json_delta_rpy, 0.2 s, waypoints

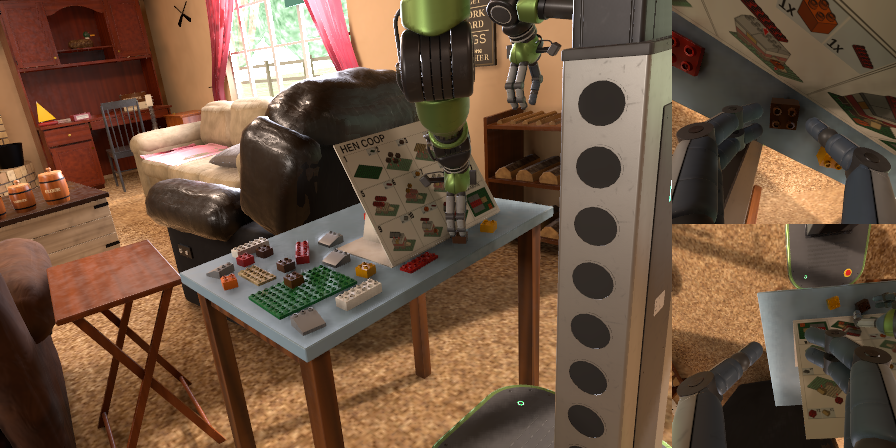R 218 -281 291, -1 0 -100, 0 100 0, 43, tips 0 -31 145, 12 29 147, -12 29 147. L 251 -39 40, 0 0 -100, 45 -89 0, 43, tips 0 31 146, 12 -29 147, -12 -29 147. Base. Camera -417 860 462, 74 -59 -33, -65 -75 -13

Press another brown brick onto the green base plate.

{"right": {"position": {"x": 0.0, "y": 0.1, "z": 0.0}, "thumb": {"thumb_x": 0.0, "thumb_y": -0.3, "thumb_z": 0.0}, "index": {"index_x": 0.0, "index_y": 0.3, "index_z": 0.1}, "middle": {"middle_x": 0.0, "middle_y": 0.3, "middle_z": 0.1}}, "left": {"position": {"x": 0.3, "y": 0.1, "z": -13.5}, "rotation": {"roll": -0.1, "pitch": -0.1, "yaw": 0.0}, "thumb": {"thumb_x": 0.0, "thumb_y": -0.5, "thumb_z": -0.3}, "index": {"index_x": 0.0, "index_y": 0.4, "index_z": -0.1}, "middle": {"middle_x": 0.0, "middle_y": 0.6, "middle_z": -0.1}}}
